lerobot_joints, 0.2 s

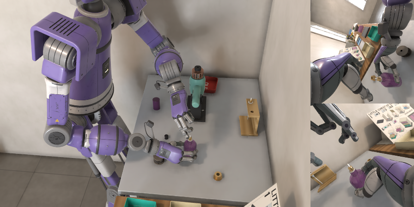R joints -2 14 -27 96 -42 -11 122, 390 -26 44, 44 77 -47, 87 -50 0, 46, tips 15 16 124, 24 77 126, 6 77 125, -10 43 56. L joints 35 29 -55 124 18 -61 -23, 389 -23 167, 54 5 -84, -18 98 -6, 72, tips 15 3 125, 20 -98 126, 4 -68 118, -10 -41 66. Torso joints 510. Base. Camera 676 -915 1075, -33 69 -65, 92 39 -5
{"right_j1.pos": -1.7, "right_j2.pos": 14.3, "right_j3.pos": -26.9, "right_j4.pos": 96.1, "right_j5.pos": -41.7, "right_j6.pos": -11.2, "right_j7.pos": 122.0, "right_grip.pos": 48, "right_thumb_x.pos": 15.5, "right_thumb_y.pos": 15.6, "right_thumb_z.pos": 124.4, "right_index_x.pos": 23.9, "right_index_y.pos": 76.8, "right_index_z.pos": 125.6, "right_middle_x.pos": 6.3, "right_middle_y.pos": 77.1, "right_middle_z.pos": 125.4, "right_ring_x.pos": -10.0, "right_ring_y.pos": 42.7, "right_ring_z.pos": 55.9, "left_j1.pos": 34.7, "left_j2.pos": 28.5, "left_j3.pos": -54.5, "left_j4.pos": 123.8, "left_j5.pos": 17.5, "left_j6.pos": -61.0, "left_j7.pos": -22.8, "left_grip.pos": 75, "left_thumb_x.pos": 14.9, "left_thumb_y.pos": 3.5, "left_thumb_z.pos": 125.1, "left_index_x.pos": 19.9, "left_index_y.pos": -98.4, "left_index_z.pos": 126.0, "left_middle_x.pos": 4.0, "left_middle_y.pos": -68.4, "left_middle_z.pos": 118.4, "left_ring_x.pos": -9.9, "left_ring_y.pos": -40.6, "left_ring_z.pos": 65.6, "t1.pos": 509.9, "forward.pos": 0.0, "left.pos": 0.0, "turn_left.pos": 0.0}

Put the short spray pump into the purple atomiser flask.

{"right_j1.pos": -1.6, "right_j2.pos": 14.3, "right_j3.pos": -26.9, "right_j4.pos": 96.1, "right_j5.pos": -41.7, "right_j6.pos": -11.2, "right_j7.pos": 122.0, "right_grip.pos": 33, "right_thumb_x.pos": 16.6, "right_thumb_y.pos": 30.5, "right_thumb_z.pos": 122.3, "right_index_x.pos": 23.3, "right_index_y.pos": 69.8, "right_index_z.pos": 124.6, "right_middle_x.pos": 6.1, "right_middle_y.pos": 70.1, "right_middle_z.pos": 123.9, "right_ring_x.pos": -10.0, "right_ring_y.pos": 42.7, "right_ring_z.pos": 55.8, "left_j1.pos": 34.7, "left_j2.pos": 28.5, "left_j3.pos": -54.5, "left_j4.pos": 123.8, "left_j5.pos": 17.5, "left_j6.pos": -61.0, "left_j7.pos": -22.8, "left_grip.pos": 100, "left_thumb_x.pos": 14.9, "left_thumb_y.pos": 12.0, "left_thumb_z.pos": 122.7, "left_index_x.pos": 23.8, "left_index_y.pos": -106.1, "left_index_z.pos": 123.6, "left_middle_x.pos": 6.0, "left_middle_y.pos": -103.4, "left_middle_z.pos": 124.4, "left_ring_x.pos": -9.9, "left_ring_y.pos": -40.6, "left_ring_z.pos": 65.8, "t1.pos": 509.9, "forward.pos": -0.2, "left.pos": 0.0, "turn_left.pos": 0.0}
